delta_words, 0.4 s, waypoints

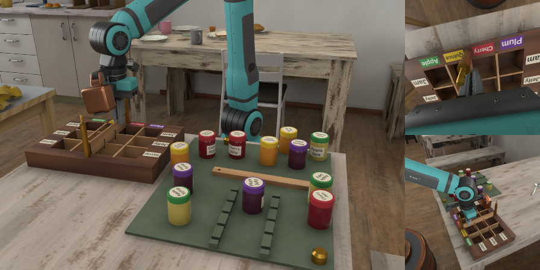R -238 395 968, 0 100 -1, 96 0 -26, 4. Camera 467, 0 42 91, 100 1 0

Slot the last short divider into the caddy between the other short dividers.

R down 9 away 1 tipaway 0 close 4
